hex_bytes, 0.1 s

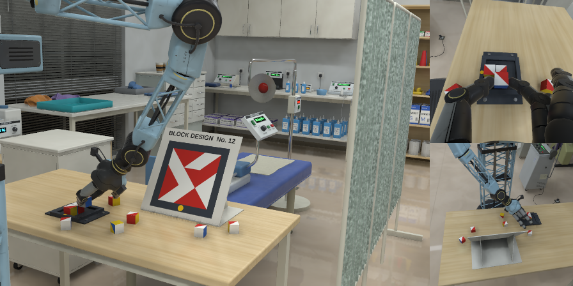R -388 493 1480, -62 68 39, 49 -4 87, 26, tips 0 -26 176, 30 106 171, 0 24 178, -30 108 170. Camera 559, 1 20 98, 100 -3 0

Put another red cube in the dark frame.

7EF801818800800800ECD800800800800800800800800800800800800
